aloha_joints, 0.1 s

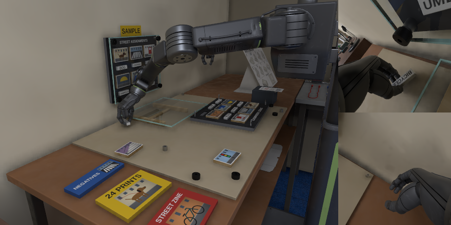R joints 107 66 -111 112 60 -64 66, 544 -300 202, 0 0 -100, 98 -18 0, 24, tips 13 21 104, 20 57 105, 6 58 105, -8 34 55, -18 33 50. L joints 85 32 -117 67 60 -74 116, 627 319 36, 0 1 -100, -39 -92 -1, 12, tips 13 -27 104, 20 -51 106, 5 -51 105, -8 -34 52, -17 -33 47. Torso joints 723. Base. Camera -37 1021 394, 51 -79 -32, -84 -54 -2
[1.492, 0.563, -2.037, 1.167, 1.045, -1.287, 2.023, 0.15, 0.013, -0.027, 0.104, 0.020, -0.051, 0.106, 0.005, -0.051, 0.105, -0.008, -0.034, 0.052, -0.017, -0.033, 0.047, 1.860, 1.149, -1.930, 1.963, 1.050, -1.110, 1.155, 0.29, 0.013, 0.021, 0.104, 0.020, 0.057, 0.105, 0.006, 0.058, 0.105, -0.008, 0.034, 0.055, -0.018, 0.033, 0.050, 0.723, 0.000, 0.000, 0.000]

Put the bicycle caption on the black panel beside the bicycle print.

[1.622, 0.629, -2.093, 1.411, 1.049, -1.332, 2.056, 0.00, 0.014, -0.038, 0.101, 0.019, -0.046, 0.104, 0.005, -0.046, 0.103, -0.008, -0.034, 0.051, -0.017, -0.033, 0.045, 1.859, 1.150, -1.931, 1.965, 1.048, -1.109, 1.157, 0.30, 0.013, 0.021, 0.104, 0.020, 0.056, 0.105, 0.006, 0.058, 0.105, -0.008, 0.034, 0.055, -0.018, 0.033, 0.050, 0.724, 0.000, 0.000, 0.000]
